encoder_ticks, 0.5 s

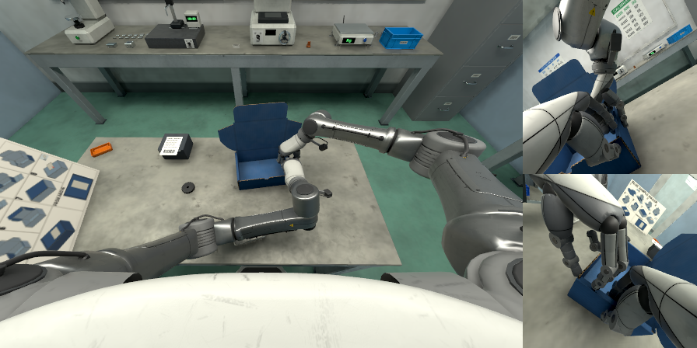R joints 57 45 -70 93 94 -57 -50, 602 -123 46, 2 -9 -100, -16 98 -9, 4, tips 17 41 133, 24 60 135, 10 60 132, -11 46 61. L joints 28 -1 -71 91 -37 -93 85, 530 -123 82, 44 2 -90, -89 -15 -43, 26, tips 15 -30 134, 26 -71 135, 7 -72 136, -11 -44 71. Torso joints 790. Base. Head 0 56. Camera 122 -1 677, 56 0 -83, 0 -100 0
2693,2555,1254,3107,3115,1404,1482,4,17,41,133,24,60,135,10,60,132,-11,46,61,2366,2033,1236,3080,1624,990,3021,26,15,-30,134,26,-71,135,7,-72,136,-11,-44,71,790,0,0,2048,2048,2685

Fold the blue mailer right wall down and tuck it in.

2701,2562,1238,3116,3122,1419,1485,6,17,39,132,23,62,135,8,62,132,-11,46,62,2351,2016,1253,3112,1616,963,2969,25,15,-30,134,26,-72,136,7,-72,136,-11,-44,72,790,0,0,2048,2048,2685
